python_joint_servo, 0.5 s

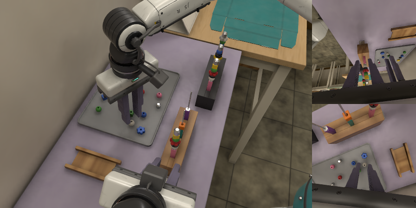R joints 98 40 -105 91 -84 80 -96, 506 -215 48, 0 -1 -100, 56 83 -1, 24. L joints 108 29 -117 112 -56 27 145, 384 -72 111, -5 -70 -71, 100 -7 -1, 28. Torso joints 305. Base. Camera 355 151 605, 14 -59 -79, -96 -27 3
right.servo_j([1.709, 0.695, -1.838, 1.580, -1.466, 1.399, -1.682])
right.gripper.move(0.024)
left.servo_j([1.880, 0.513, -2.039, 1.962, -0.975, 0.467, 2.535])
left.gripper.move(0.028)
torso.move(0.305)
base.move(0.000, 0.000, 0.000)

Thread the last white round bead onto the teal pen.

right.servo_j([1.655, 0.682, -1.853, 1.562, -1.504, 1.347, -1.681])
